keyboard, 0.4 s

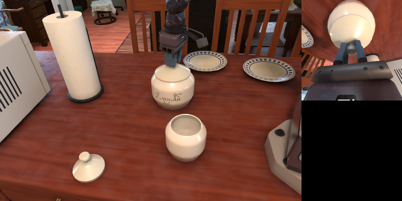R 49 346 660, -7 100 4, -52 0 -85, 24. Camera 514, -4 61 79, 100 7 0

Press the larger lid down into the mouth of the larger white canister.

> r2 z39
